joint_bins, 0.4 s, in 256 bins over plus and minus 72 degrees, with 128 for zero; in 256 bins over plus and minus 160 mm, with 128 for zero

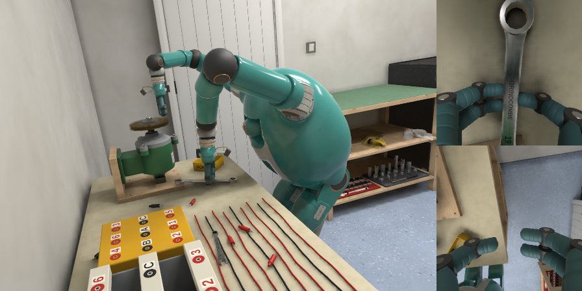R joints 151 85 -107 107 117 -90 143, 469 -269 1016, 0 0 -100, -9 -100 0, 27, tips 0 -23 130, 12 22 131, -12 22 131. L joints 143 53 -122 131 -91 48 171, 380 94 805, 7 -3 -100, 34 94 0, 16, tips 0 19 129, 12 -14 130, -12 -14 130. Torso joints 379. Base. Camera 613 1166 1282, -25 -92 -29, -95 29 -12

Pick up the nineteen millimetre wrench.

128 129 128 128 128 128 128 56 128 128 128 128 128 128 128 128 128 129 129 129 128 130 129 127 1 128 127 128 128 131 127 128 131 127 128 128 128 128
